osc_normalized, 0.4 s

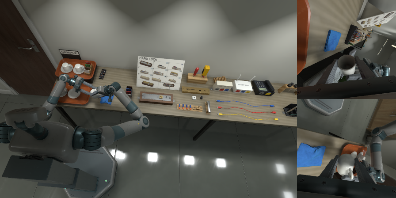R 513 -108 145, 6 71 -70, -19 69 70, 57. L 556 -85 134, -19 -92 -35, 47 -40 79, 64. Base. Camera -195 -528 1427, 49 -2 -87, 7 -100 6

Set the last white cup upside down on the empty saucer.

[0.000, 0.000, 0.000, 0.002, 0.003, 0.001, 0.27, 0.000, 0.000, -0.003, -0.009, -0.001, -0.001, -0.28, 0.000, 0.000, 0.000]
